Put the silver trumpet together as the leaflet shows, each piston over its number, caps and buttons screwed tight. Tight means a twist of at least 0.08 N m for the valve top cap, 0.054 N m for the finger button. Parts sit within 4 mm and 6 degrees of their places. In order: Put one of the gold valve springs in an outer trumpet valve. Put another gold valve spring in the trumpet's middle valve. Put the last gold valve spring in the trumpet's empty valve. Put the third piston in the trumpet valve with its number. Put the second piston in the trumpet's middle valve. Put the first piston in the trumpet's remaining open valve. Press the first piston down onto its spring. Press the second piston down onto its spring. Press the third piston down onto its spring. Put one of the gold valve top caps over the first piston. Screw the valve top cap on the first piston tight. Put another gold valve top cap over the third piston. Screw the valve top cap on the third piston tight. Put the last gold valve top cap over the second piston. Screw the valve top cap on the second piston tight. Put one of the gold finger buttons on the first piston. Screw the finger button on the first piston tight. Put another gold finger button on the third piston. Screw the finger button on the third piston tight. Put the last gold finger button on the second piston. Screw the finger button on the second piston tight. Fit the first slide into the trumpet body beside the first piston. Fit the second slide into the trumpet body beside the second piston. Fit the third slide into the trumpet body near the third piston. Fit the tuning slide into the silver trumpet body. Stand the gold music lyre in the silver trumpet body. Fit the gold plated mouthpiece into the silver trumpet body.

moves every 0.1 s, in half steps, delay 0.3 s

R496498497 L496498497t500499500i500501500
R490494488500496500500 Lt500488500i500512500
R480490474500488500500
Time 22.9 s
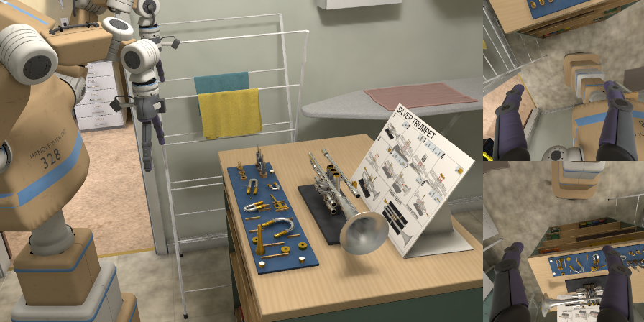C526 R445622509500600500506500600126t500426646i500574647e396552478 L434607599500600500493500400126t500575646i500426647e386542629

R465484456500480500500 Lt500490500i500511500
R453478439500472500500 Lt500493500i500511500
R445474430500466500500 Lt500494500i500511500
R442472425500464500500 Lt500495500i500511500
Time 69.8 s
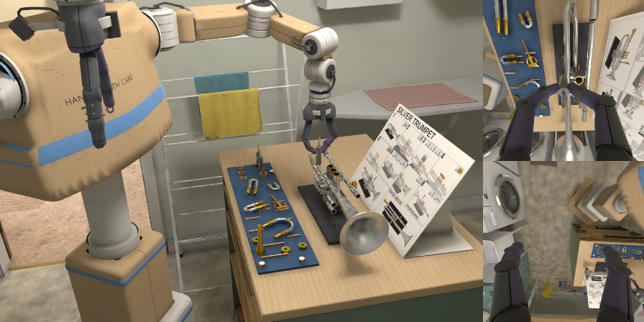C526 R455557400500600500484500599126t500426646i500574647e400493389 L558648552500600500599500515009t500513645i500488645e516557581

L512506482
L502506492
L498502498
hold
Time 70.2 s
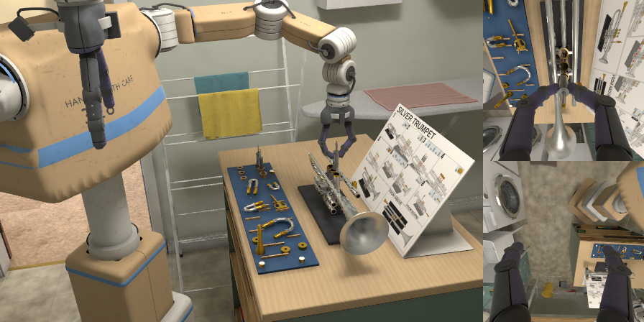C526 R455557400500600500484500599126t500426646i500574647e399493389 L563648545500600501599500515009t500513645i500488645e520557569

hold
L496498498
hold
hold
hold
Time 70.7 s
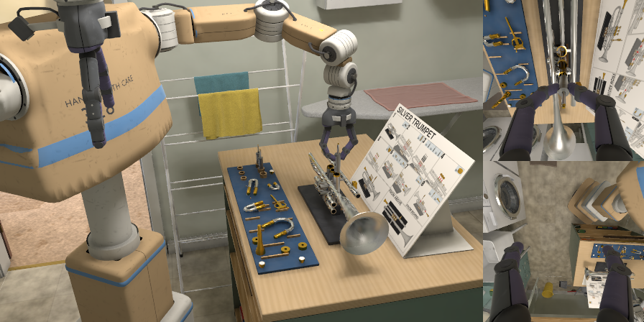C526 R455557400500600500484500599126t500426646i500574647e399493389 L564649544500600500599500515009t500513645i500488645e520558568

hold
hold
L496496500
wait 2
L494500502
L492506502498502500500
L494508500
L496510500
L496514500
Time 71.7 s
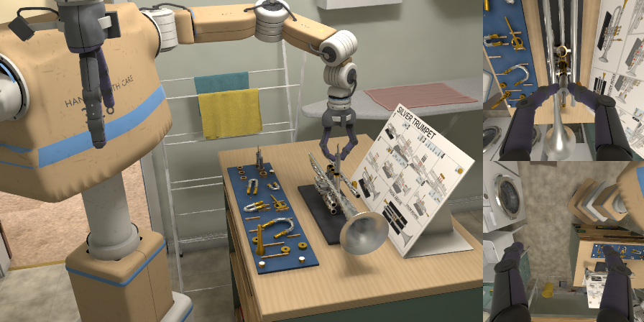C526 R455557400500600500484500599126t500426646i500574647e399493389 L563650545500600500599500515009t500513645i500488645e520558569

L496518500
L496520500
L496520498
L494518500
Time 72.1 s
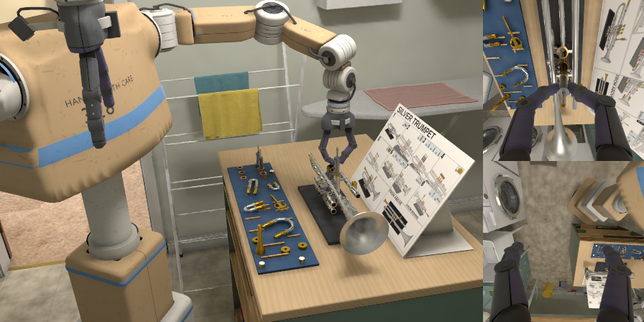C526 R455557400500600500484500599126t500426646i500574647e399493389 L563653545500600500599500514009t500513645i500488645e520560568

L496518500
L496512500
hold
hold
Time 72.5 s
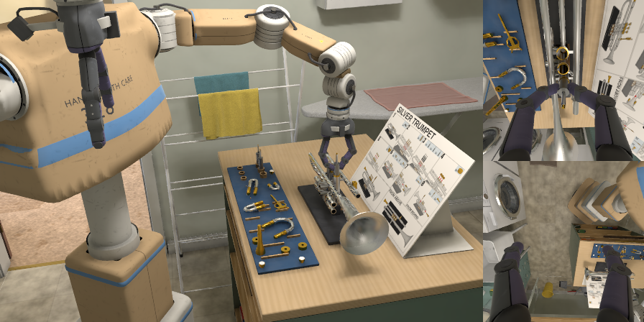C526 R454557400500600500484500599126t500426646i500574647e400493389 L563657545500600500599500514009t500513645i500488645e520563567

hold
Lt500486494i500521490
Lt500499500i500501500
Lt500502500i500498500
Lt500504500i500497500
Lt500504500i500497500
hold
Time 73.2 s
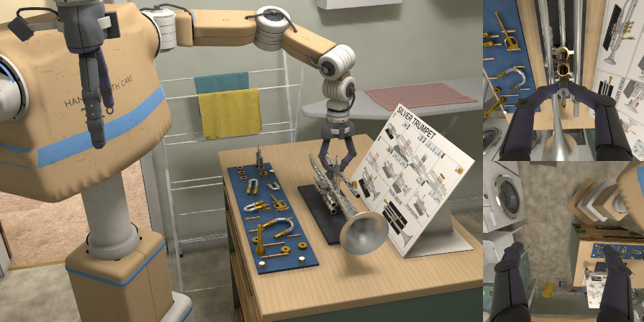C526 R454557400500600500484500599126t500426646i500574647e400493389 L563658545500600500599500514013t500515645i500486646e520563567

L496496500t500501500i500497500
Lt500501500i500497500
L496486500t500502501i500497501
L496466498
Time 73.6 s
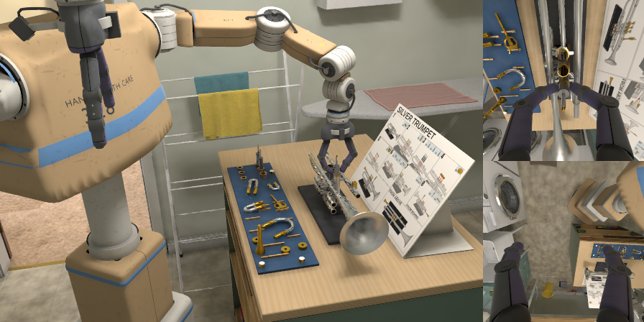C526 R455557400500600500484500599126t500426646i500574647e399493389 L563659545500600500599500514020t500519645i500482646e520563567

L496448498
L496436500
L486434516492500508500
L471440542480498520500e493468534
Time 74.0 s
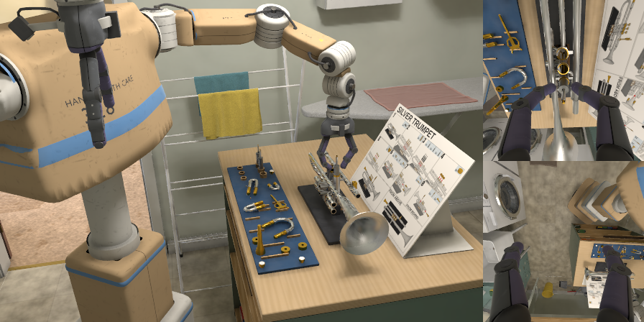C526 R455557400500600500484500599126t500426646i500574647e399493389 L563653545500600500599500514024t500521646i500480647e520560569

L453462571474494524500e481476554
L437488591474490522500
L430508599480490516500
L426518603488488510500
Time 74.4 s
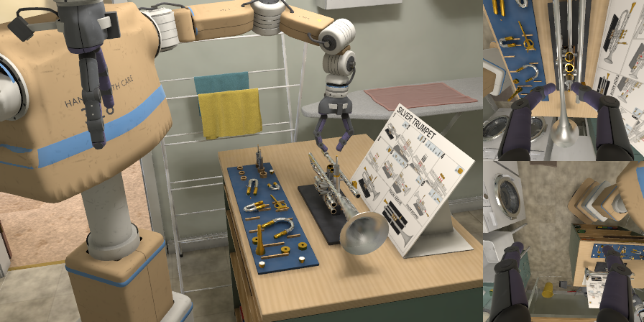C526 R455557399500600500484500599126t500426646i500574647e399493389 L558642553489599488598513516025t500521646i500480647e517553578

L428522599494488504500
L428526595498488500500
L428530595502490498500
L428534595506492494500
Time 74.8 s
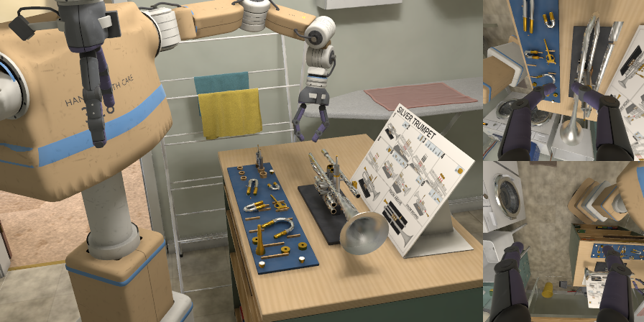C526 R455557400500600500484500599126t500426646i500574647e399493389 L543645575483596476595522522025t500521646i500480647e505556598

L432538593510496492500
L432540591514500490500
L433544589518504490500
L433550587520508488500
